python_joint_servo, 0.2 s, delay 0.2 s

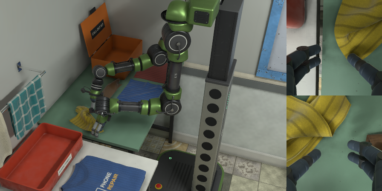R joints -39 31 58 24 -68 109, 556 172 46, 20 -14 -97, 18 -97 17, 45, tips 0 -32 145, 12 30 146, -12 30 146. L joints 25 -5 102 33 -99 61, 453 336 24, 26 17 -95, -4 -98 -18, 45, tips 0 31 146, 12 -31 147, -12 -31 147. Torso joints 679. Base. Camera -278 1647 1401, 27 -75 -60, -94 -34 1
right.servo_j([-0.675, 0.540, 1.014, 0.422, -1.195, 1.902])
right.gripper.move(0.045)
right.move_thumb(0.000, -0.032, 0.145)
right.move_index(0.012, 0.030, 0.146)
right.move_middle(-0.012, 0.030, 0.146)
left.servo_j([0.434, -0.088, 1.784, 0.567, -1.731, 1.066])
left.gripper.move(0.045)
left.move_thumb(0.000, 0.031, 0.146)
left.move_index(0.012, -0.031, 0.147)
left.move_middle(-0.012, -0.031, 0.147)
torso.move(0.679)
base.move(0.000, 0.000, 0.000)

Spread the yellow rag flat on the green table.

right.servo_j([-0.688, 0.562, 0.934, 0.428, -1.136, 1.890])
right.move_thumb(0.000, -0.031, 0.146)
right.move_index(0.012, 0.029, 0.146)
left.servo_j([0.431, -0.090, 1.777, 0.557, -1.723, 1.064])
left.gripper.move(0.046)
left.move_thumb(0.000, 0.033, 0.146)
